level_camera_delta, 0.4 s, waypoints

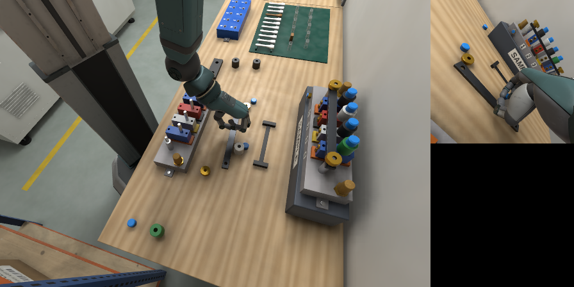R 27 497 331, -1 98 -17, 98 -2 -20, 0, tips 18 37 106, 19 54 108, 6 43 74. Base. Camera 524, -4 86 50, 100 5 0

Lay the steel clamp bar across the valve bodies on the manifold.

R500505500501501499516t499488501i498515500m500500501 B500500500
